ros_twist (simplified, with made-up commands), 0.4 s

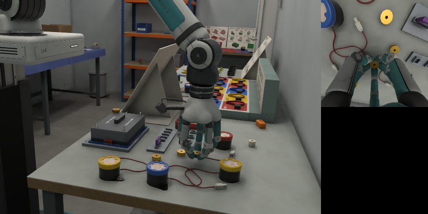R 668 -143 835, 0 0 -100, 56 83 0, 19, tips 0 -18 146, 17 -6 146, 10 14 146, -10 14 146, -17 -6 146. Base. Camera 761 -900 1168, -24 93 -28, 97 26 4

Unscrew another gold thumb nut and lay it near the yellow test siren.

twist: {linear: {x: 0.000, y: 0.001, z: -0.038}, angular: {x: -0.01, y: 0.00, z: -0.01}}
gripper: {position: 0.005}
thumb: {thumb_x: 0.000, thumb_y: -0.021, thumb_z: 0.009}
index: {index_x: 0.029, index_y: -0.010, index_z: 0.016}
middle: {middle_x: 0.019, middle_y: 0.029, middle_z: 0.020}
ring: {ring_x: -0.020, ring_y: 0.025, ring_z: 0.017}
little: {little_x: -0.030, little_y: -0.013, little_z: 0.017}
cmd_vel: {linear: {x: 0.000, y: 0.000}, angular: {z: 0.000}}
